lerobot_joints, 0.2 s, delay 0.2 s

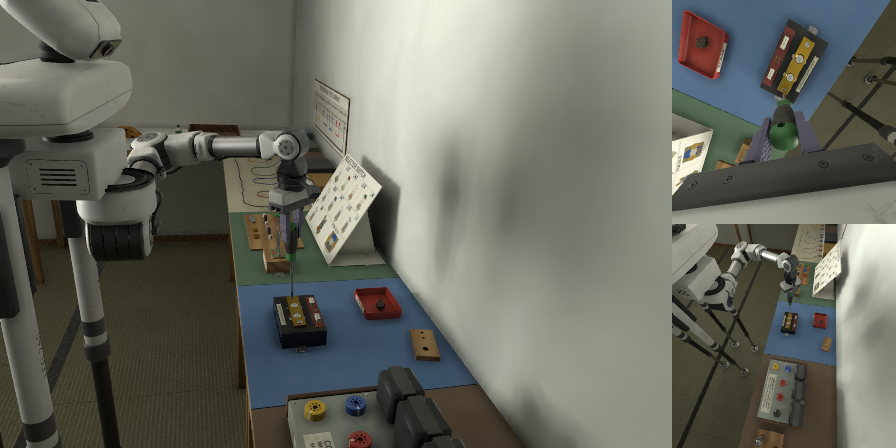R joints -96 98 75 121 76 97 17, 574 224 227, 3 -1 -100, -70 -71 -2, 31. Torso joints 665. Base. Camera 491 -907 709, 16 92 -37, 99 -14 7
{"j1.pos": -95.9, "j2.pos": 98.0, "j3.pos": 74.6, "j4.pos": 120.7, "j5.pos": 75.6, "j6.pos": 97.3, "j7.pos": 17.4, "grip.pos": 28, "t1.pos": 665.3, "forward.pos": 0.0, "left.pos": 0.0, "turn_left.pos": 0.0}

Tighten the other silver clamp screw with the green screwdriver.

{"j1.pos": -94.9, "j2.pos": 97.6, "j3.pos": 75.4, "j4.pos": 119.5, "j5.pos": 75.7, "j6.pos": 97.9, "j7.pos": 70.3, "grip.pos": 20, "t1.pos": 664.1, "forward.pos": -0.1, "left.pos": 0.0, "turn_left.pos": 0.0}
